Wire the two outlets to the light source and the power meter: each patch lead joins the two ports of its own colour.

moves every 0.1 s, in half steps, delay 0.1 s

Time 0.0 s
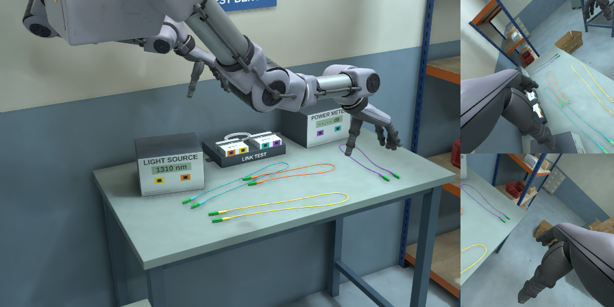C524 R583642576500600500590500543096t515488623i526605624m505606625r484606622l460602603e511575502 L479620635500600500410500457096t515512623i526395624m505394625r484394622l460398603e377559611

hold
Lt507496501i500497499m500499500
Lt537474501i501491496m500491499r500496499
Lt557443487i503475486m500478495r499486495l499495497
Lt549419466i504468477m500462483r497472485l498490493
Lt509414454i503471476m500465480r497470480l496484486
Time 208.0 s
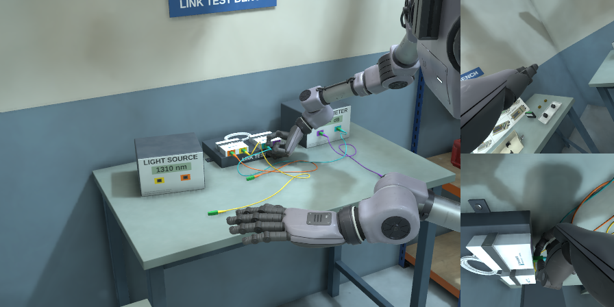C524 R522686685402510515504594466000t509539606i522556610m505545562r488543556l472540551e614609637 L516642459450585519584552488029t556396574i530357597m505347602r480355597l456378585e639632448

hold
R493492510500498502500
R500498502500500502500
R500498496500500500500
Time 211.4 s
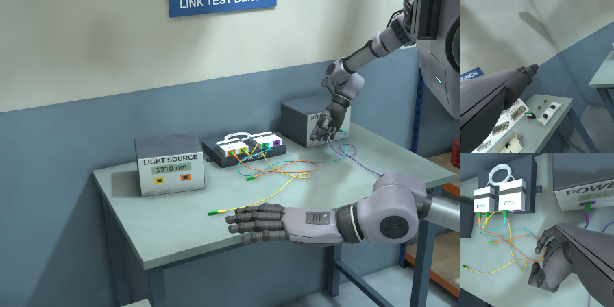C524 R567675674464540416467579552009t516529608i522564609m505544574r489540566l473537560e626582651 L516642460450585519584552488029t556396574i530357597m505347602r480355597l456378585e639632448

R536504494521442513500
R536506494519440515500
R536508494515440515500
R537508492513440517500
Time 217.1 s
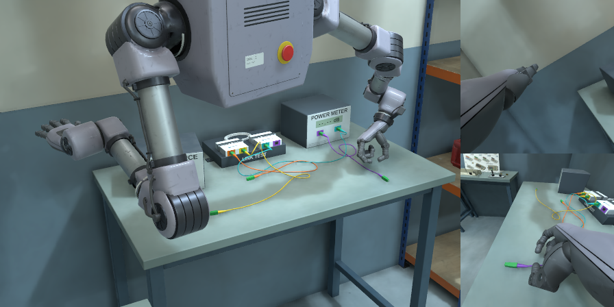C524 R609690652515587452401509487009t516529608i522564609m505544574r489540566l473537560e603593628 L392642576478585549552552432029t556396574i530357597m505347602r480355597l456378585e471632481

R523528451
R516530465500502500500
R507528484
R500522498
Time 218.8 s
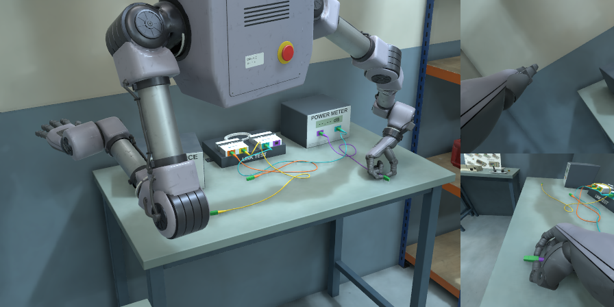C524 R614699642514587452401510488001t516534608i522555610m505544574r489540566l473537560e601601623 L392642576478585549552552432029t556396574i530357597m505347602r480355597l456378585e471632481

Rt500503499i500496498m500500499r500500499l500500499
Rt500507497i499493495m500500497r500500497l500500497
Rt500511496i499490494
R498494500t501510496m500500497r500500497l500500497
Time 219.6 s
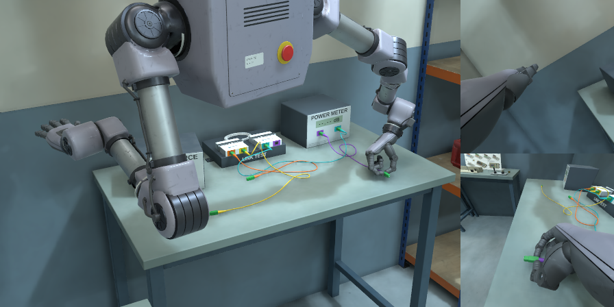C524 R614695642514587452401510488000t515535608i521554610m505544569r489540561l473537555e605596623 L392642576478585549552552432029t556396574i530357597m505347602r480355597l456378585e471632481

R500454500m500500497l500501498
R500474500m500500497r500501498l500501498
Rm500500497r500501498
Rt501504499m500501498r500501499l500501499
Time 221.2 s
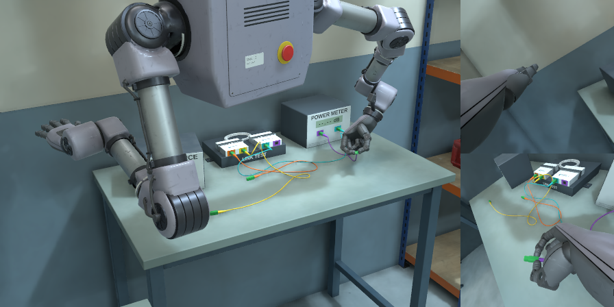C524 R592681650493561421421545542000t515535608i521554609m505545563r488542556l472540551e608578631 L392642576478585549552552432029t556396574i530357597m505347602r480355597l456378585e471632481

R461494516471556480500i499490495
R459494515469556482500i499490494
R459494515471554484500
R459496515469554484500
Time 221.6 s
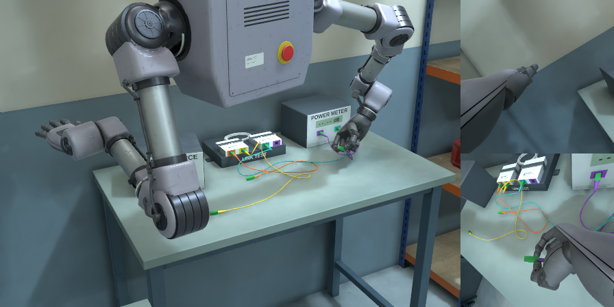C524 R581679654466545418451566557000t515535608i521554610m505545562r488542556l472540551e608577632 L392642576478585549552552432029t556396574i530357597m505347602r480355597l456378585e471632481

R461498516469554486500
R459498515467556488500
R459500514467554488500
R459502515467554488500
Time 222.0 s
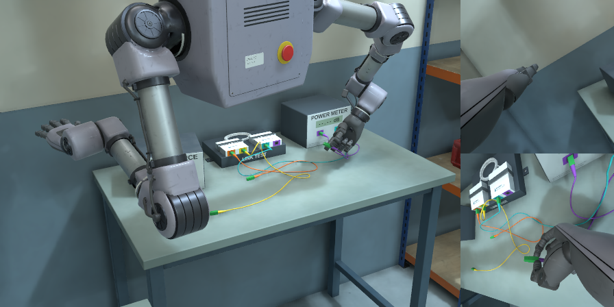C524 R572677657438531428481583552000t515535608i521554610m505545562r488542556l472540551e608576633 L392642576478585549552552432029t556396574i530357597m505347602r480355597l456378585e471632481

R457502515467556490500
R455504515466554492500
R453508515464554494500
R453510517462554494500
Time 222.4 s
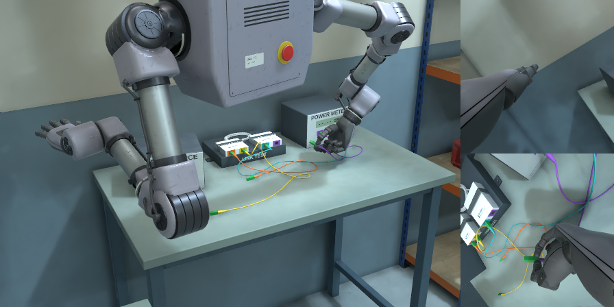C524 R561678662415521452505595531000t515535608i521554610m505545562r488542556l472540551e608575632 L392642576478585549552552432029t556396574i530357597m505347602r480355597l456378585e471632481

R453512519462552496500
R449512521464550498500
R448514523466548498500
R450516527466544498500
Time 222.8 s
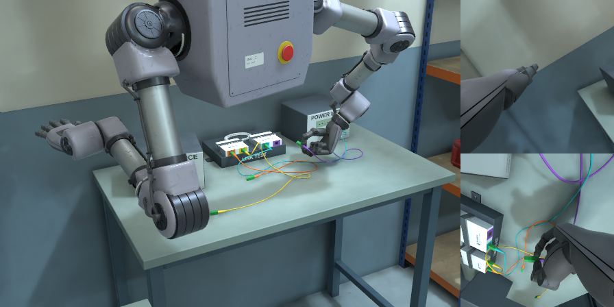C524 R550680667402514483514599500000t515535608i521554610m505545562r488542556l472540551e609580629 L392642576478585549552552432029t556396574i530357597m505347602r480355597l456378585e471632481

R452518531470536500500
R458518531478528501500
R470516528488518499500
R483514523
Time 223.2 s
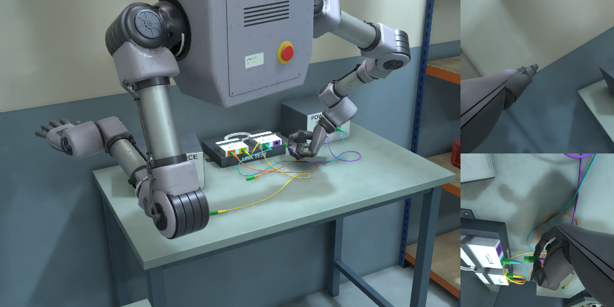C524 R540684674401513505511597477000t515535608i521554610m505545562r488542556l472540551e606591624 L392642576478585549552552432029t556396574i530357597m505347602r480355597l456378585e471632481

R491508515498502500500t502509496i499491494r500501499
Rt502506498i500493497l500500499
Rt502505498i500494497
Rm500500501r500500501l500499500
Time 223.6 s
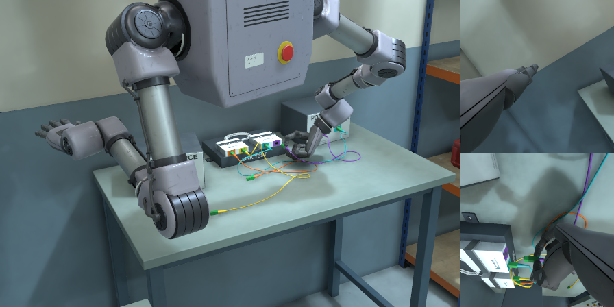C524 R538685677401513506511596476000t515535608i521553610m505545562r488543555l472540551e604597623 L392642576478585549552552432029t556396574i530357597m505347602r480355597l456378585e471632481

Rl500500501
Rr500499501
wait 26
R493506512500498500500
R489512523498498500500
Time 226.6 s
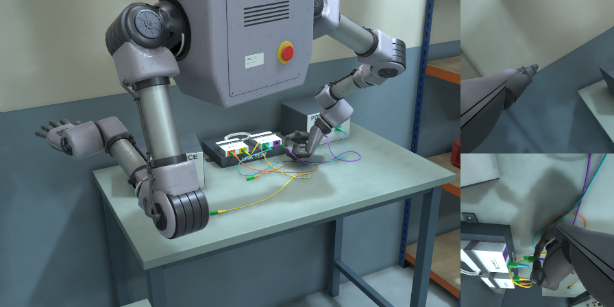C524 R538685677401513506511596476000t515535608i521553610m505545563r488542556l472540551e604596623 L392642576478585549552552432029t556396574i530357597m505347602r480355597l456378585e471632481

R484510529498498500500
R486506527498498500500
R491504521
R493502516
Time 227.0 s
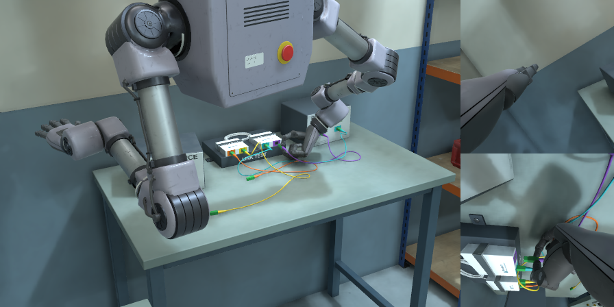C524 R535687682401513504511596475000t515535608i521553610m505545563r488542556l472540551e598604624 L392642576478585549552552432029t556396574i530357597m505347602r480355597l456378585e471632481

hold
hold
R500500500
hold
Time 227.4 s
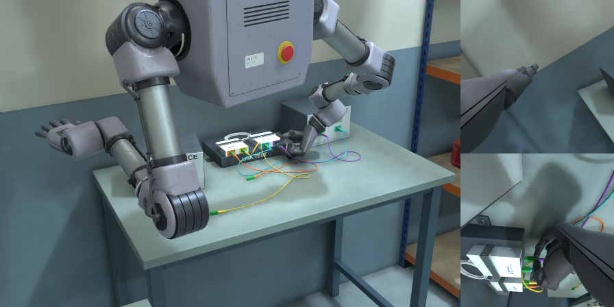C524 R534687684401513504512596475000t515535608i521553610m505545563r488542556l472540551e597605624 L392642576478585549552552432029t556396574i530357597m505347602r480355597l456378585e471632481

hold
R498498504498502502500
R496498508496504502500
R495500510498504502500
R496500508
Rt501506498
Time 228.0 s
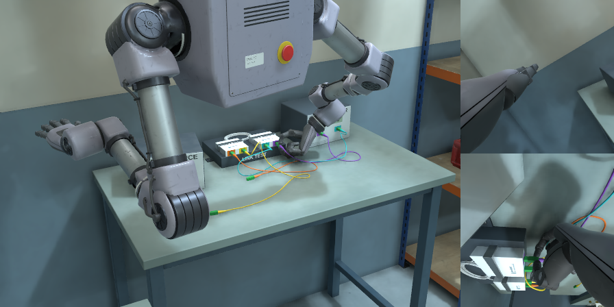C524 R534687686401512506510596473000t515535608i521553610m505545563r488542556l472540551e596606625 L392642576478585549552552432029t556396574i530357597m505347602r480355597l456378585e471632481

Rt501507497i499493495
Rt502508497i500492495
Rt502509496i499491494
Rt502510496m500500499r500501499l500500499
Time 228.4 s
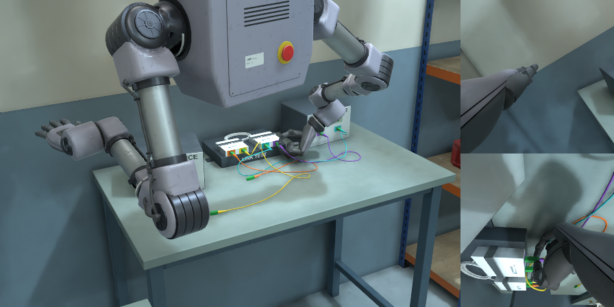C524 R534687686401512506510596473000t514535608i521553610m505545563r488542556l472540551e596606625 L392642576478585549552552432029t556396574i530357597m505347602r480355597l456378585e471632481

Rt502509497i499491495
Rt502507497i499493495
R498498504500502500500t502506498i499493496
R498498504500506500500i499494497
R500500504500506500500t502505498
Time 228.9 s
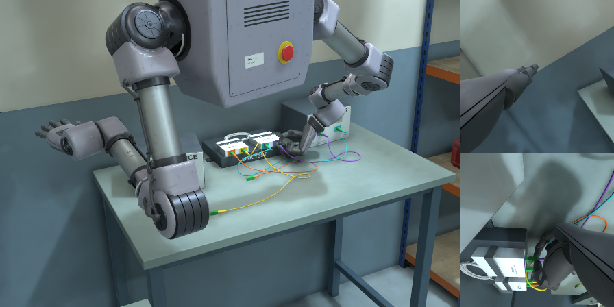C524 R533687686401512508509596472000t514535608i521554610m505545562r488543556l472540551e596606625 L392642576478585549552552432029t556396574i530357597m505347602r480355597l456378585e471632481

R500500504500506500500m500500501r500499501l500500501
R500498504500506500500i500495497
R500498504500506500500m500500502r500499501
Rr500500501l500499501
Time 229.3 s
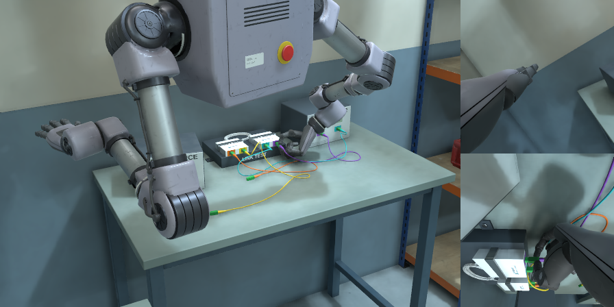C524 R534687686401512512508596472000t514535608i521554610m505545563r488542556l472540551e597605624 L392642576478585549552552432029t556396574i530357597m505347602r480355597l456378585e471632481

hold
Rt502504498m500500501r500500501
hold
R498498504t502507498i499493496m500499502r500499502l500500501
R496496506t503515493i499485490l500500502
R495492510t505523486i498478482r500500501l500500501
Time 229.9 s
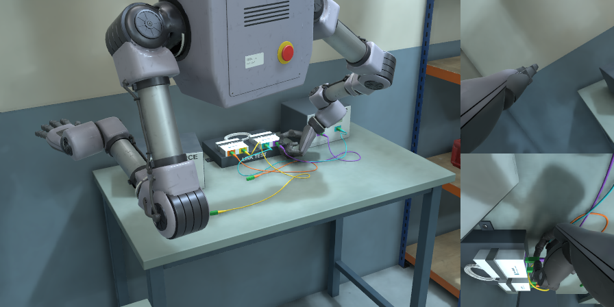C524 R534687687402512513508596472000t514535608i521554610m505544566r488542558l472539553e597605624 L392642576478585549552552432029t556396574i530357597m505347602r480355597l456378585e471632481

R493490514t506527482i498475478m500501498r500501499l500500499
R489490517r500501498l500501498
R487492521502500500500t507526483m500501497r500501498
R484492525l500501499
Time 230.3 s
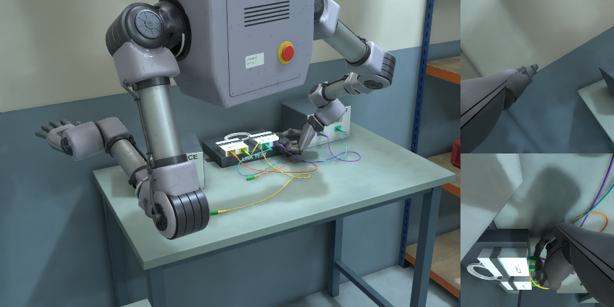C524 R533686688402512513508595471000t511537607i521554611m505545565r488543557l472540552e597605625 L392642576478585548552552432029t556396574i530357597m505347602r480355597l456378585e471632481

R484492527r500500499l500500499
R484492529
R486490529
hold
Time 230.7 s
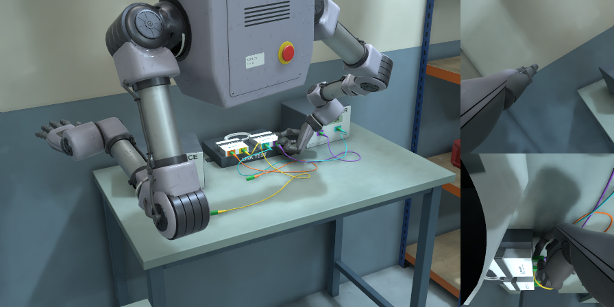C524 R532686690402512513508595471000t508540606i522556611m505545563r488543556l472540551e595607626 L392643575478585548552552432029t556396574i530357597m505347602r480355597l456378585e471632481

Rt511522486i498472476
hold
R489490517
R493494510502500500500
R500498500500500500500i498473477
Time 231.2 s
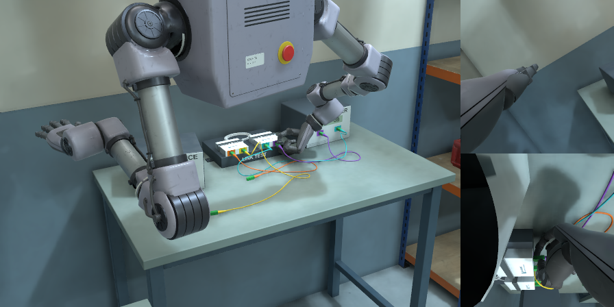C524 R532686690402512513508595471000t508541606i522556611m505545563r488543556l472540551e595607626 L392643575478585548552552432029t556396574i530357597m505347602r480355597l456378585e471632481

R500498498t509515491i498478483m500499502r500499502l500499502
Rt506502498i500493493m500500506r500498506l500499504
R498496500t504492502i501505498m500498508r500498508l501497506
Rt504491502i501507498m500499508r500499508l501498506
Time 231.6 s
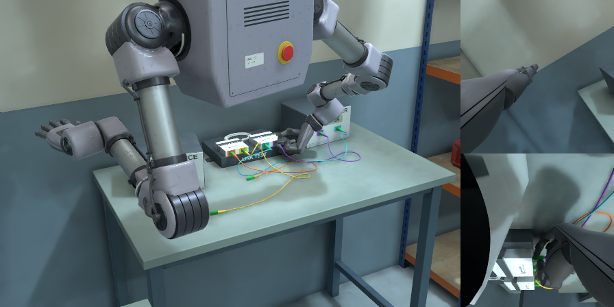C524 R532686690402512513508595471000t511539606i522556610m505544567r489541560l473539554e595606625 L392642576478585549552552432029t556396574i530357597m505347602r480355597l456378585e471632481

Rt505491502r500500506l500499505
R502500496t503496501i501503500m500500503r500500505
R503500484t501499500i500500501
R504502474i500499500
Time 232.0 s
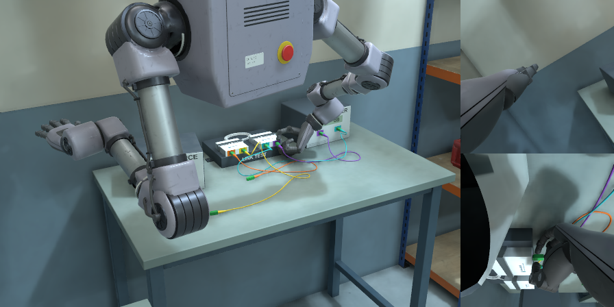C524 R532686689402512513508595471007t516530608i522563609m505543574r489540568l473537560e596606625 L392642576478585549552552432029t556396574i530357597m505347602r480355597l456378585e471632481

R503502480i500499500
Rt500503500i500498500r500500498
R498500500t500505500i500495500
R498502500r500500498
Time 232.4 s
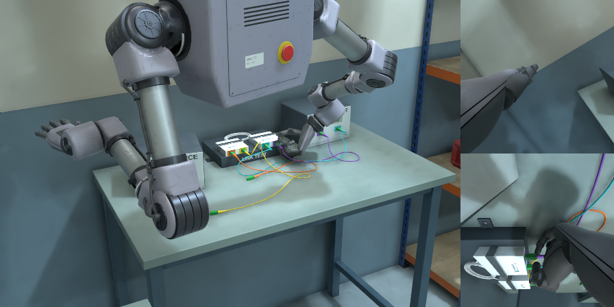C524 R533686686402513513508595471005t515532608i522561610m505543574r489540568l473537560e598604624 L392642576478585549552552432029t556396574i530357597m505347602r480355597l456378585e471632481

R500504500t500503500i500500499
Rt500502500i500501500
Rt500502500
Rt500503500
Rt500504500
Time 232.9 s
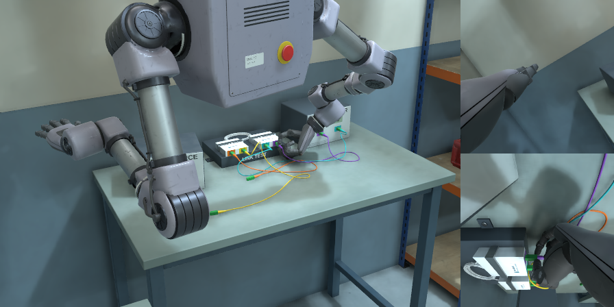C524 R533686686402512513508595471000t515537608i522560610m505543574r489540566l473537560e598604624 L392642576478585549552552432029t556396574i530357597m505347602r480355597l456378585e471632481

Rt500499500i500499500
Rt501505497i499493497m500500499r500500499l500500499
Rt503514491i499485491m500500497r500500497l500500497
Rt503519489i499482488
Rm500500497r500500497l500500497
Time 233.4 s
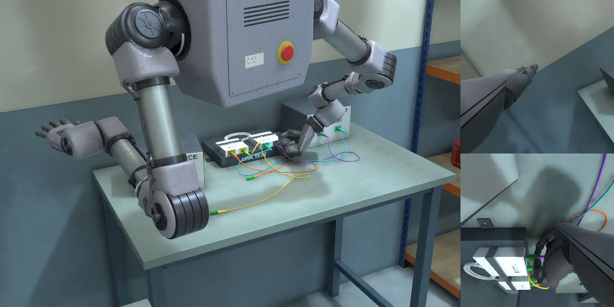C524 R533686686402512513508595471000t515538608i522557609m505543572r489540564l473537558e598604624 L392642576478585549552552432029t556396574i530357597m505347602r480355597l456378585e471632481

R500502498t504519488m500500497r500500497l500500498
Rt504520488i499482488m500500497r500500497l500500498
Rt504522487i498481487m500500497r500500497l500500498
Rt505524484i498479484m500500497r500501497l500500498
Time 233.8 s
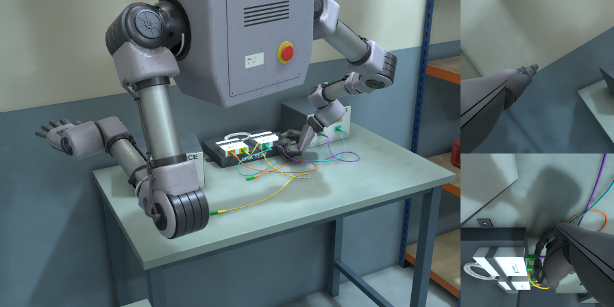C524 R533686686402512513508595471000t515538608i522557609m505543569r489540561l473537555e598604624 L392642576478585549552552432029t556396574i530357597m505347602r480355597l456378585e471632481

Rt505526482i498477482m500500497l500501498
Rt506526482m500500497r500501497l500501498
R498500500r500501498
R496496502m500501498l500501499
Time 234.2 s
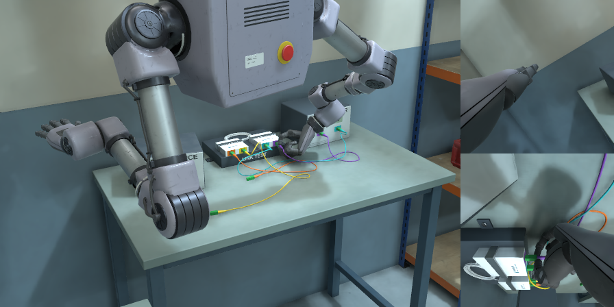C524 R533687686402512513508595471000t514538608i522556609m505543565r488541557l473538552e598604624 L392642576478585549552552432029t556396574i530357597m505347602r480355597l456378585e471632481

R494492508
R491492513t506526481i498476481m500501499r500501499l500501499
R489490519
R489490523t507523484m500501499l500501499
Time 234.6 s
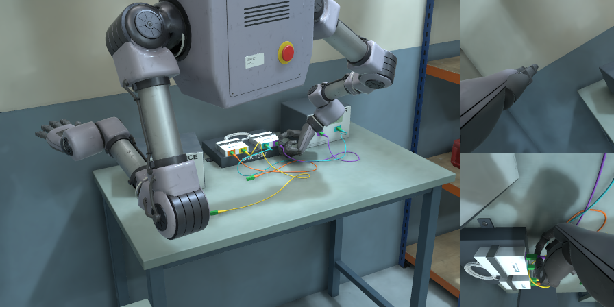C524 R532686686402513513508595470000t513542606i522557609m505544563r488542556l472539551e598604624 L392642576478585548552552432029t556396574i530357597m505347602r480355597l456378585e471632481

R486488527
R484488533
R486490531t508520487
R486490527
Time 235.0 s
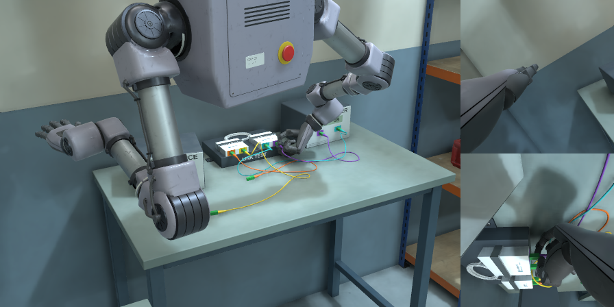C524 R532686688402513513509595469000t510545604i522557609m505545562r488543556l472540551e596606625 L392643575478585548552552432029t556396574i530357597m505347602r480355597l456378585e471632481

hold
hold
R493494512502498500500
R500498500500500500500
R500500496
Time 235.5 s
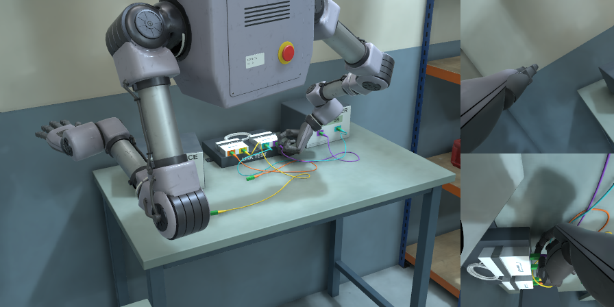C524 R532686688402514513509594468000t510545604i522557609m505545562r488543556l472540551e596606625 L392643575478585548552552432029t556396574i530357597m505347602r480355597l456378585e471632481

R500500496
hold
R500500498
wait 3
R502500496
hold
hold
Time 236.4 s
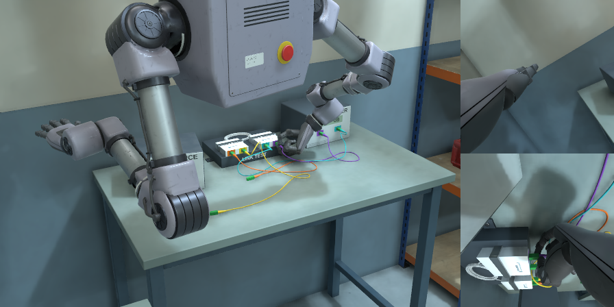C524 R532686688402513513509595469000t511544605i522557610m505545562r488543556l472540551e597605625 L392642576478585549552552432029t556396574i530357597m505347602r480355597l456378585e471632481

R500498498t508520488
Rt507513493i499482487m500499503r500499502l500499502
R500496500t504499500i499494495m500499506r500499505l500499504
Rt502489503i500503499m500499509r500498509l501498508
Rt503487503i501505500m500500506r500498508
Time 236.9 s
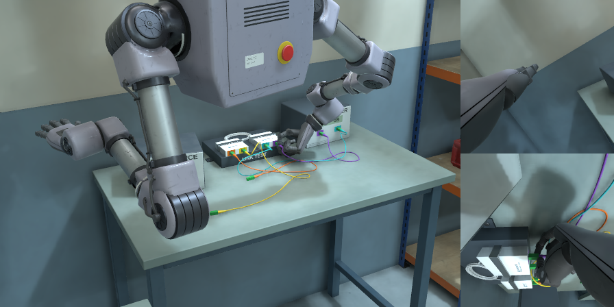C524 R532686687402513513509594468000t512542606i522558610m505544567r488542559l473539554e597605625 L392642576478585549552552432029t556396574i530357597m505347602r480355597l456378585e471632481

R500498500t504488503
Rt502495501i500503500m500500503
Ri500501500m500500504
Rt500501500i500499500m500500504
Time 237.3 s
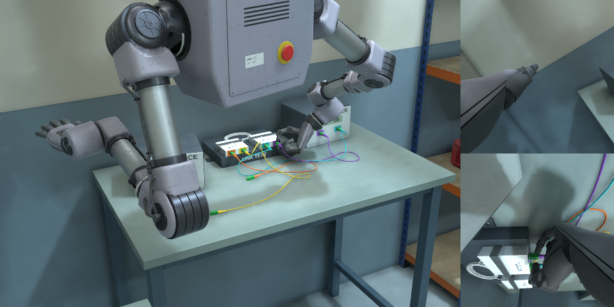C524 R532685687402513513509595469008t516530609i522563610m505544572r489540566l473538559e597604625 L392642576478585549552552432029t556396574i530357597m505347602r480355597l456378585e471632481

Ri500499500m500500504
hold
R498502500m500500503
R500504500m500500502
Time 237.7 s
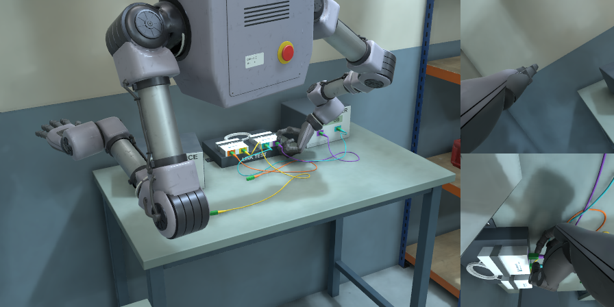C524 R532685687402514513509595469007t516530609i522562610m505543575r489540566l473538559e597604625 L392642576478585549552552432029t556396574i530357597m505347602r480355597l456378585e471632481

R500506500t500503500i500496500m500500499
R498504500500500500500t500505500i500495500
R498504500i499495500
Rt499503500i499495500
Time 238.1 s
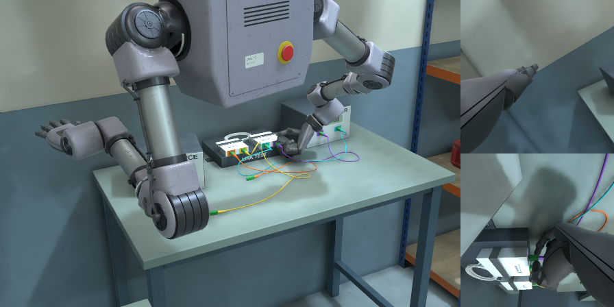C524 R532686687402513513509595469001t516534609i522558610m505543575r489540566l473538559e597605625 L392642576478585549552552432029t556396574i530357597m505347602r480355597l456378585e471632481

R500502500t499503500i499495500
Rt500498499i500499499
Rt502509494i499490493m500500498r500500499l500500499
Rt503517490i499484488m500500497r500500497l500500497
Rt502514493i499487491m500500497
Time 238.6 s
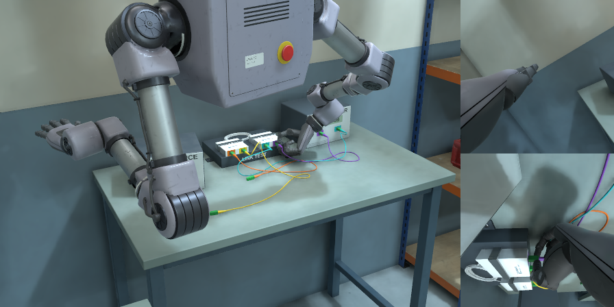C524 R532687688402513513509595469000t515535608i522555609m505543573r489540565l473538558e596606625 L392642576478585549552552432029t556396574i530357597m505347602r480355597l456378585e471632481

Rt502512494i499488492m500500497r500500497l500500498
Rt502511495i499490494m500500497r500500497l500500498
R500500502m500500497l500500498
R500498504m500500497r500500497l500500498
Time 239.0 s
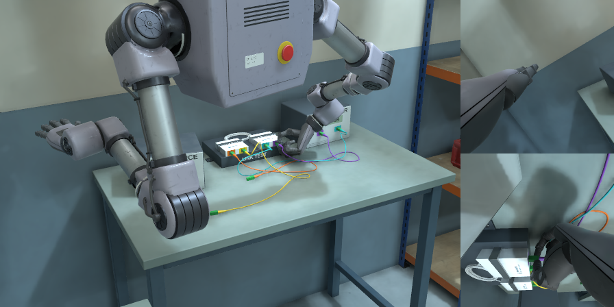C524 R532687688402513513509595469000t515536608i522555609m505543569r489540561l473538555e596606625 L392642576478585549552552432029t556396574i530357597m505347602r480355597l456378585e471632481

R498496506
R496494508t503513493i499487491m500500497r500501497l500501498
R495494510t504515492i499485489m500500497
R493492514t504518490i499482487l500501498
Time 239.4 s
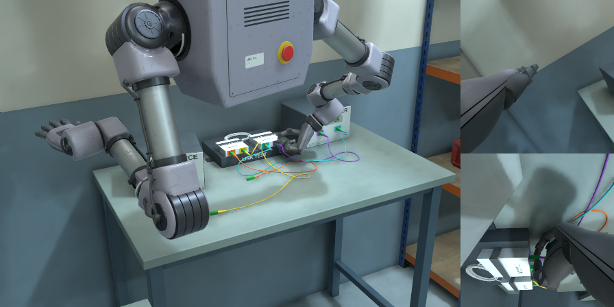C524 R532686688402514513509594468000t515537607i522555609m505543566r488540558l473538553e596605625 L392642576478585549552552432029t556396574i530357597m505347602r480355597l456378585e471632481

R493492518t504520488i498480484m500501498r500501499
R491492519t505523485i498476481l500501499
Rt506524485i498475480m500501499r500501499
Rr500501499l500501499
